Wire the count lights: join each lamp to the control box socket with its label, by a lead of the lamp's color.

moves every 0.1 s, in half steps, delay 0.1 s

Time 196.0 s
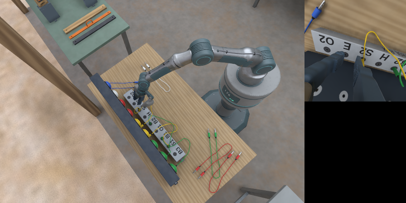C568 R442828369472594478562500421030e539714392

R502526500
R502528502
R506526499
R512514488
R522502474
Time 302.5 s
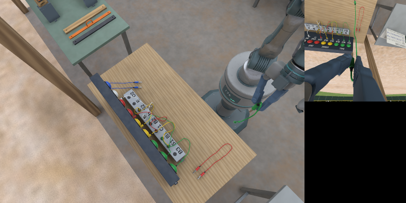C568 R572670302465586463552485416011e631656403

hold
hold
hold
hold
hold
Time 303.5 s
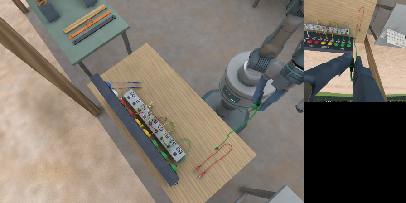C568 R572670302465586463552485416011e631656403

hold
hold
hold
hold
hold
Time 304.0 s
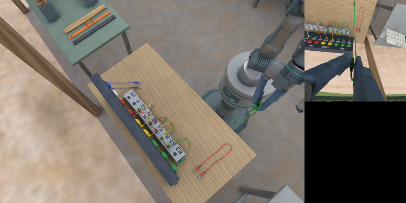C568 R572670302465586463552485416011e631656403

hold
hold
hold
hold
hold
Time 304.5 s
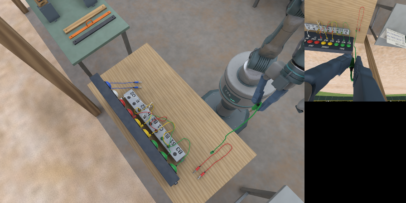C568 R572670302465586463552485416011e631656403

hold
hold
hold
hold
hold
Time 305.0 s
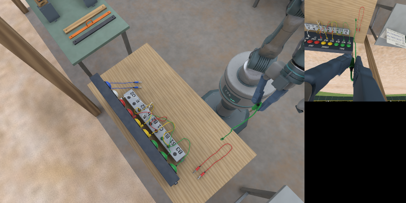C568 R572670302465586463552485416011e631656403

hold
hold
hold
hold
hold
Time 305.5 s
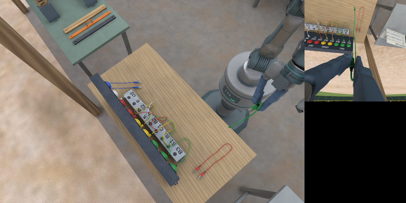C568 R572670302465586463552485416011e631656403

hold
hold
hold
R489506510498506500500
R478514514496512499500
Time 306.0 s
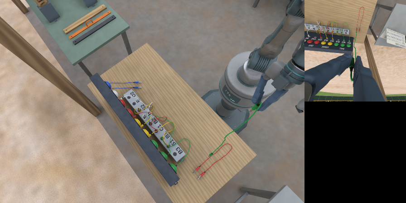C568 R572670302464586463551485415011e631656403

R472518515491516497500
R471518511487516496500
R478518516485518496500
R484516527485518496500
R487514543485520496500
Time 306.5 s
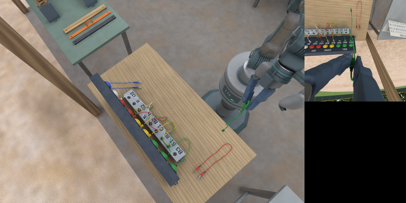C568 R565676306461583460537474411011e634656409

R482516554483522497500
R474518563483526497500
R462518567483528497500
R450516563486530498500
R438516553486532498500
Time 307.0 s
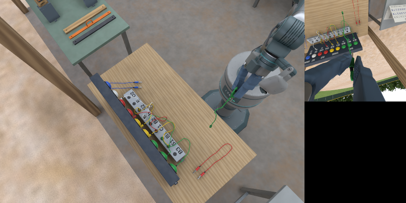C568 R558680320455578457518461410011e642658417

R427516538486534498500
R418518530485532496500
R413518528486532498500
R414518530486532498500
R422518541486532500500
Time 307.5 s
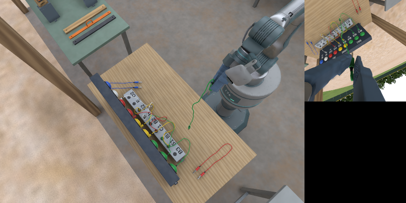C568 R536686329445574461488447416011e643657413

R428516554484532501500
R439514573482534501500
R448516588484536503500
R455516599484536503500
R458516602484538503500
